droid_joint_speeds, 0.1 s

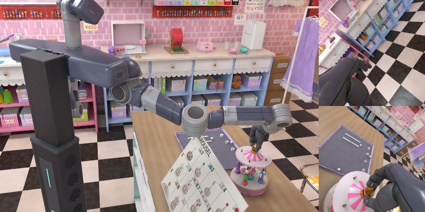R joints 85 82 -68 27 104 -94 -91, 340 -685 203, 0 0 -100, 84 54 0, 21, tips 15 28 124, 23 64 125, 6 64 125, -10 40 65, -21 39 59. L joints 21 27 11 122 1 -112 -9, 411 368 218, 0 0 -100, -92 -39 1, 96, tips 15 12 123, 21 -106 124, 4 -106 125, -13 -107 122, -28 -104 102. Torso joints 616. Base. Camera -703 -842 858, 77 47 -44, 53 -85 3

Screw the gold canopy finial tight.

[0.46, -0.20, 0.03, 0.92, -0.16, 0.57, 1.12, 0.95, 0.000, 0.000, 0.000, 0.000, 0.000, 0.000, 0.000, 0.000, 0.000, 0.000, 0.000, 0.000, 0.000, 0.000, 0.000, 0.00, 0.00, 0.00, 0.01, 0.00, 0.00, 0.00, 0.00, 0.000, 0.000, 0.000, 0.000, 0.000, 0.000, 0.000, 0.000, 0.000, 0.000, 0.000, 0.000, 0.000, 0.000, 0.000, 0.000, 0.000, 0.000, 0.00]
